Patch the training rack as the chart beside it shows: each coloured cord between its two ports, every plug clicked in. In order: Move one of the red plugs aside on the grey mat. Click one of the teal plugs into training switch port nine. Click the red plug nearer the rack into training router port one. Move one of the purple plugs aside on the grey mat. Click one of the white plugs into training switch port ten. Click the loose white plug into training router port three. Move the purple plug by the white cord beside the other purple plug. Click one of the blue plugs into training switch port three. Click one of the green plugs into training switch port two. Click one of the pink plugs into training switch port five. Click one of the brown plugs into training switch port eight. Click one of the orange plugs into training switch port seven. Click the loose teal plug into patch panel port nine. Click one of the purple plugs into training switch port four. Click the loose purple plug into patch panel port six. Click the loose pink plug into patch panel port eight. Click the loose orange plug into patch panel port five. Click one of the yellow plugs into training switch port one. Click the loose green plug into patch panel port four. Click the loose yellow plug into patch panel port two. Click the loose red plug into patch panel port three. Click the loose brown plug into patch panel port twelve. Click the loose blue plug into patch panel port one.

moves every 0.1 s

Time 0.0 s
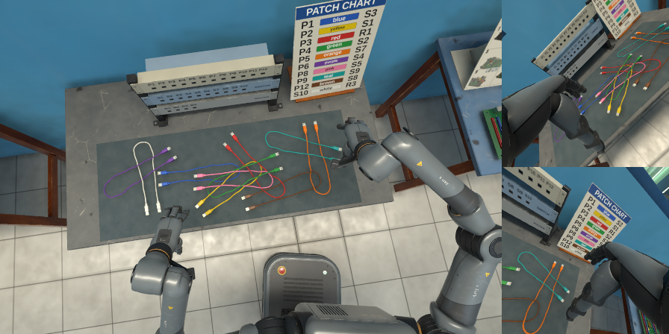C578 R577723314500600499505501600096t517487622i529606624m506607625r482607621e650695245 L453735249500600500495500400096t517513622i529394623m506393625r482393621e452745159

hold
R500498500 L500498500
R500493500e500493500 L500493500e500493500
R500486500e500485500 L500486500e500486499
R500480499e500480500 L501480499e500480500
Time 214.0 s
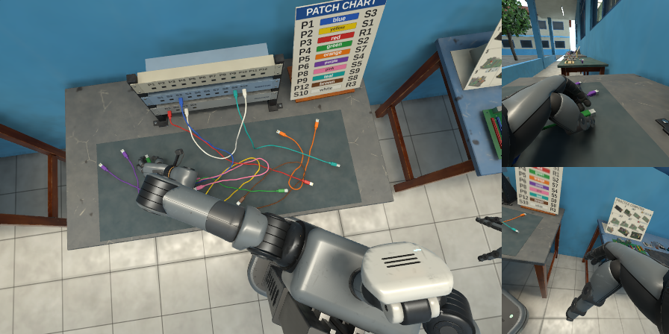C578 R688747244470595504519502598096t517487622i529606623m506607625r482607621e653715143 L403799318460573555592529528021t517472623i525435624m506435625r487460566e449690271

L499501497497509499500
L499501497497509499500
L499501498498507499500
L500501499499504499500
hold
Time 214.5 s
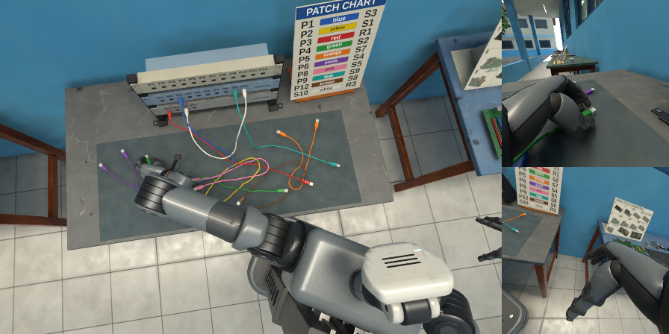C578 R688747244470595504519502598096t517487622i529606623m506607625r482607621e653715143 L403800317469576557595528515020t517471623i525435624m506435625r487460566e448688271

L500500499500501500500
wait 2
Lt499501501
Lt498501501
hold
L499501500t498502500
L499502499
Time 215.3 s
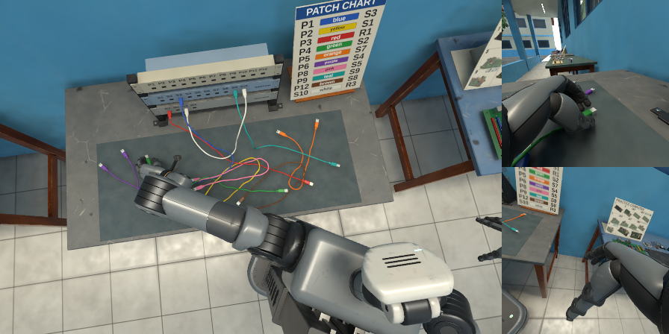C578 R688747244470595504519502598096t517487622i529606623m506607625r482607621e653715143 L403800317470576558595528513020t517471624i525435624m506435625r487460566e448688270

hold
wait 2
L499502499t499495500i500504501m500506500
L499503499
L499503498t499494500i500505500m500506500
Lt499495500i499507500m500506500
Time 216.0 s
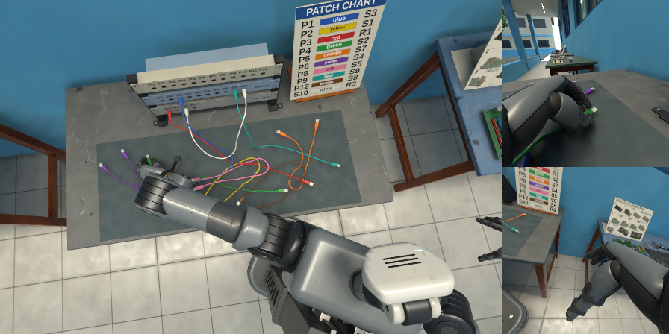C578 R688747244470595504519502598096t517487622i529606623m506607625r482607621e653715143 L403800316470576558595527513010t518466624i525439625m506441625r487460566e448688270

Lt499499500i499507500m500506500
Lt499500499i499507499m500501499
Lt499495498i500503499m500504498
Lt500487496i500504498m500506497r500500498
L500502500t501481494i499507497m500509496r500500497
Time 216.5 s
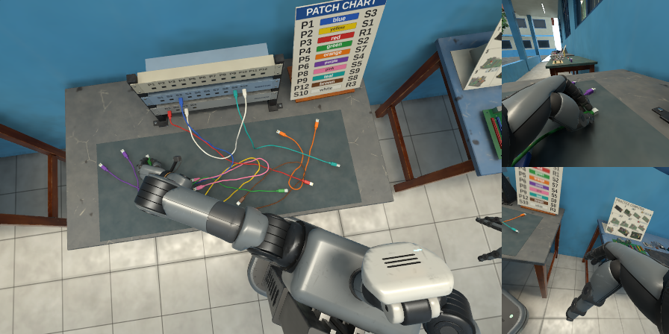C578 R688747244470595504519502598096t517487622i529606623m506607625r482607621e653715143 L403800316470576557595528513006t518466624i524444625m506442625r487460566e448688270

Lt501481494i499509497m500510496r500500497
Li499509496m500510495r500500497
Lt501483494r500500497
L500501500i499510496m500511495r500500497
L500492500
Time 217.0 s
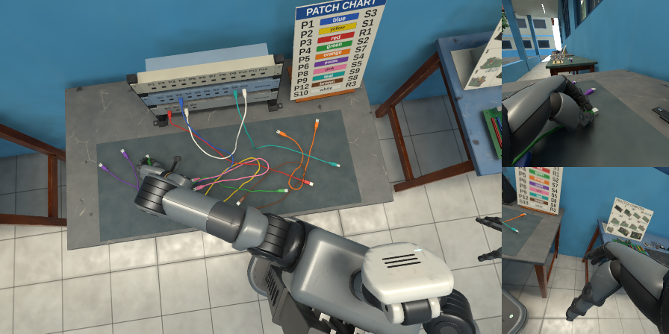C578 R688747244470595504519502598096t517487622i529606623m506607625r482607621e653715143 L403800316470576557595528513004t518463623i524445624m506442626r487460560e448688270

L500481500r500499497
L499466500500501500500t500489497i500501500m500510496
L499455500500503500500i500499500m500510495r500499498
L501450501500504500500t500488496m500511495r500499498
L505449504500505501500t500486495i500501499m500512494r500499499
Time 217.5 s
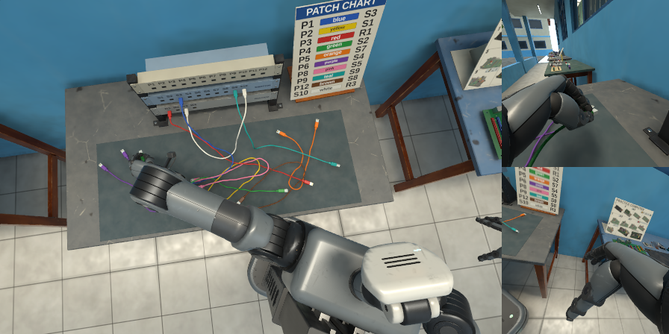C578 R688747244470595504519502598096t517487622i529606623m506607625r482607621e653715143 L403778316472576559596528510002t518463624i524448623m506441626r487458557e453669272

L514453509499505501500t500485494i500503499r500499499
L523458513499505501500t500484494m500513493
R500500500 L530463516500505501500r500499500
L535468518500505501500
L538472519500505501500
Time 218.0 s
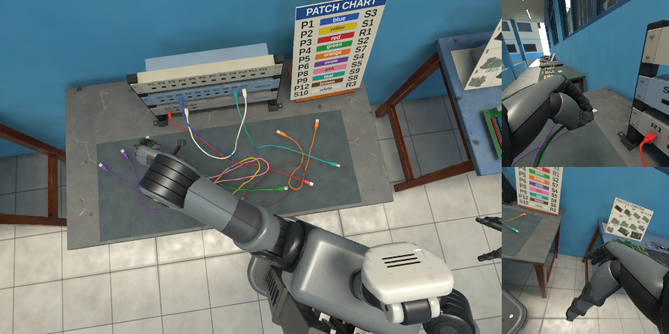C578 R688747244470595504519502598096t517487622i529606623m506607625r482607621e653715143 L418758324476576560595530501001t518463623i524448623m506441626r486457557e466649273

L539475520500505500500
L539479524501505500500
L536485529501505501500
L528494536500505501500t500486495i500501500
L518502542500505501500t499490496i500499500m500511494e487514504
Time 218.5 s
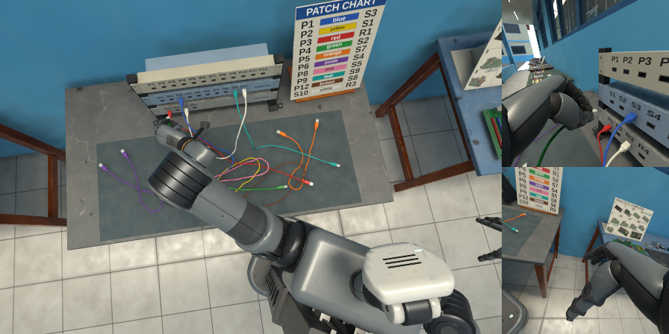C578 R688747243470595504519502598096t517487622i529606623m506607625r482607621e653715143 L436750341480576562595531492002t518463623i524448623m506441626r486457557e472642272

L507507538t499488496i500501500m500512494e482520504
L499509529t500486495
L498506517t500484494i500502499m500513494
L499503508
Lt500486495i500501499m500512494
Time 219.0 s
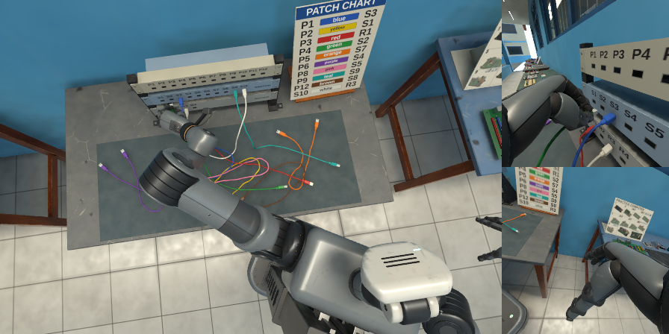C578 R688747244470595504519502598096t517487622i529606623m506607625r482607621e653715143 L436753352481575563594531491002t518463623i524448623m506442625r486457557e465650274

Lt499489496i500499500m500511495
L500500500
hold
hold
hold
hold
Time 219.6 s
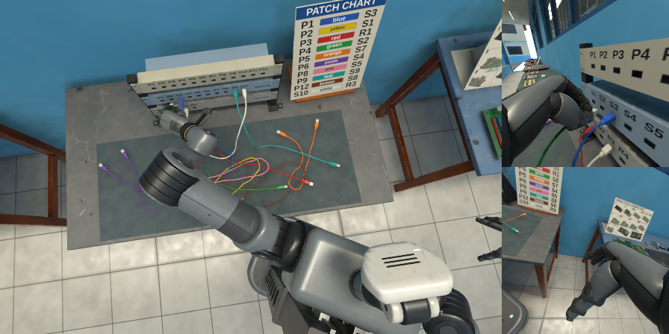C578 R688747244470595504519502598096t517487622i529606623m506607625r482607621e653715143 L436753352481575563594531491003t518463623i524447623m506442625r486457557e465650274

L500500503503504504500
L499501506506508508500
L499502505506507508500t499488496i500501500
L500501503504504505500t499489496
hold
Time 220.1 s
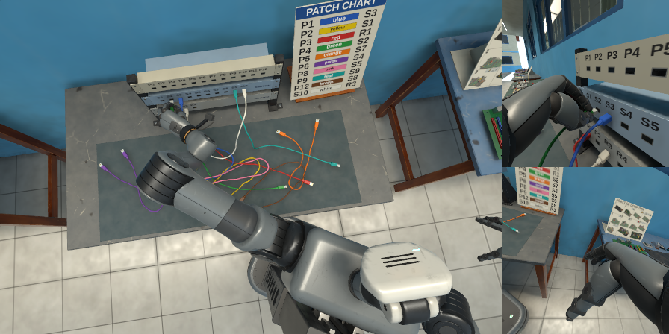C578 R688747244470595504519502598096t517487622i529606623m506607625r482607621e653715143 L436754354480568570590542485003t518463623i524447624m506442625r486457557e462655275

hold
hold
hold
hold
hold
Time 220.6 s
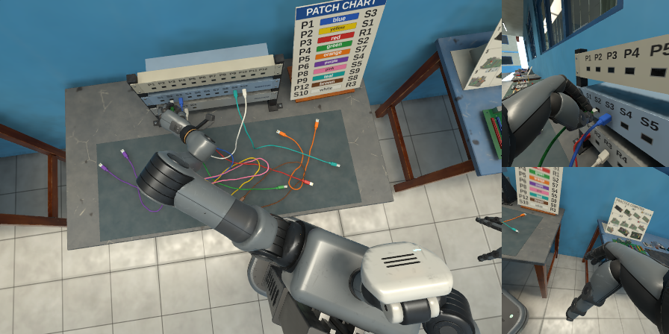C578 R688747244470595504519502598096t517487622i529606623m506607625r482607621e653715143 L436753354480568570590542485003t518463623i524447624m506442625r486457557e462656275

hold
L500499501501500501500
L500499502501499501500
L499500502
L499500503
L500500503
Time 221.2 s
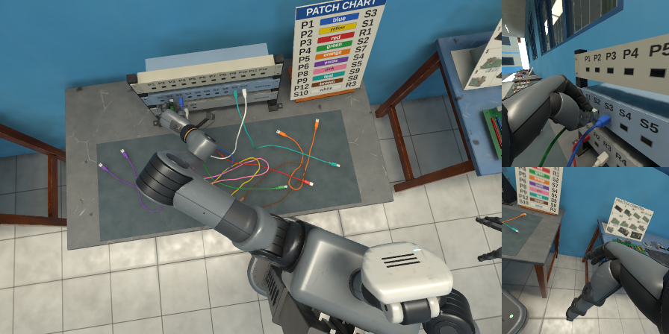C578 R688747244470595504519502598096t517487622i529606623m506607625r482607621e653715143 L436753355479567571589543486003t518463623i524447624m506442625r486457557e461657275

L500500504
L499500505
L499500506
L500500506t499488496i500503499m500511494
L500501506t499486496i500504499m500512494
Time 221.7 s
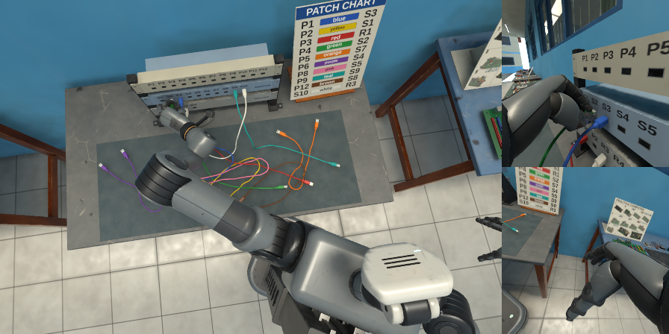C578 R688747243470595504519502598096t517487622i529606623m506607625r482607621e653715143 L436754357479568571589543486003t518464623i524448623m506442625r486457557e460658275

L500501506t500484495m500512494
Lt500482494i500504498m500512494
hold
hold
Lt500487496i500503499m500509496
